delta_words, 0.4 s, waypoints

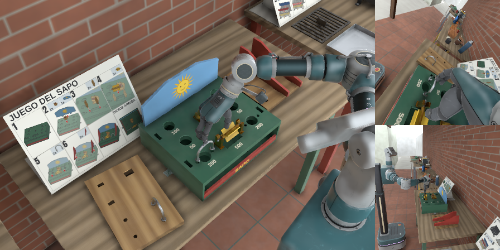R 76 959 772, 1 100 -1, -82 0 -58, 72, tips 15 3 125, 23 92 125, 7 90 126, -10 40 66, -21 39 59. Base. Camera 1152, -1 77 64, 100 1 0

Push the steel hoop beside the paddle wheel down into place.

R left 1 down 12 away 1 tipaway 0 close 1t500500500i500498501m500500500r500500500l500500500
